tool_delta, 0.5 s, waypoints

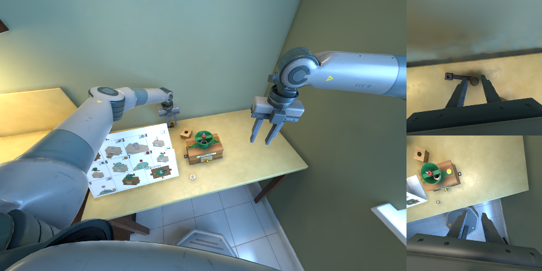R 212 390 322, 0 100 1, 98 0 -17, 44. L -225 681 709, -4 99 13, 96 0 28, 42. Base. Camera 712, 0 75 66, 100 0 0

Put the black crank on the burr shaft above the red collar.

R500500500 L497501492500500500458 B500500500
